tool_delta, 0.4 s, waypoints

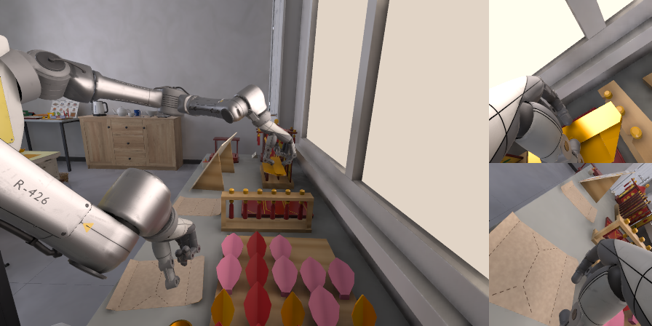R -126 359 437, 18 98 -4, 7 3 100, 26, tips 15 21 122, 17 80 124, 7 47 80, -11 44 72. L 116 227 804, -4 100 0, -100 -4 -5, 12, tips 16 -30 122, 18 -70 123, 7 -47 72, -11 -45 64. Base. Camera 412, 1 27 96, 100 -2 0

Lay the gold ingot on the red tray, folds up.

R500500500500500500501t500500500i500500500m500500499r500501499 L455444553501499504496t500498499i500502499m500500500r500500500 B500500500
